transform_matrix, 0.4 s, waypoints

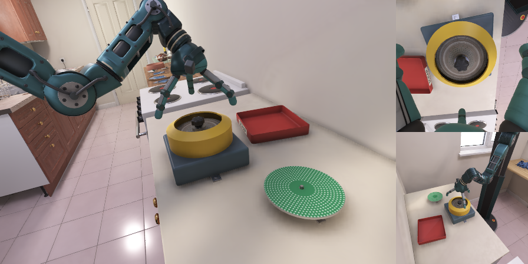R 498 -242 1067, 0 0 -100, -10 99 0, 148, tips 0 -109 135, 95 55 137, -95 55 137. Base. Camera 39 -554 1263, 74 51 -45, 50 -85 -15
matrix: -0.995 -0.101 -0.001 0.498 -0.101 0.995 0.001 -0.242 0.001 0.001 -1.000 1.067; gripper: 0.148; thumb: 0.000 -0.109 0.135; index: 0.095 0.055 0.137; middle: -0.095 0.055 0.137
base: 0.000 0.000 0.000

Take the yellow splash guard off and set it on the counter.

matrix: -0.995 -0.095 0.001 0.497 -0.095 0.995 0.005 -0.245 -0.002 0.005 -1.000 1.019; index: 0.095 0.054 0.137; middle: -0.095 0.054 0.137
base: -0.001 0.000 0.000
